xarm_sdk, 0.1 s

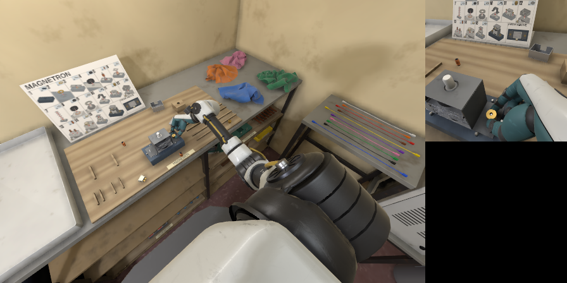R 540 -236 71, -6 64 -77, 100 9 -1, 1, tips 14 35 124, 16 60 126, 6 43 72, -10 40 64, -21 39 58. Base. Head -41 53. Camera 48 -53 677, 45 -39 -80, -65 -76 0
arm.set_servo_cartesian([539.9, -235.6, 70.8, -179.6, -39.7, 94.7])
arm.set_gripper_position(12)
arm.move_thumb(13.6, 35.2, 123.8)
arm.move_index(15.9, 59.7, 125.8)
arm.move_middle(6.2, 43.4, 72.4)
arm.move_ring(-10.1, 40.4, 64.4)
arm.move_little(-21.1, 39.4, 57.8)
base.move(0.0, 0.0, 0.0)
head.move(-40.7, 53.1)

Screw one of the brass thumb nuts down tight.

arm.set_servo_cartesian([539.2, -235.0, 70.2, -179.9, -40.1, 85.3])
arm.set_gripper_position(0)
arm.move_thumb(20.4, 71.1, 104.8)
arm.move_index(23.6, 21.8, 103.2)
arm.move_middle(6.2, 43.3, 69.5)
arm.move_ring(-10.0, 40.4, 61.4)
arm.move_little(-20.3, 39.6, 55.7)
base.move(0.0, -0.1, 0.0)
head.move(-40.6, 53.1)
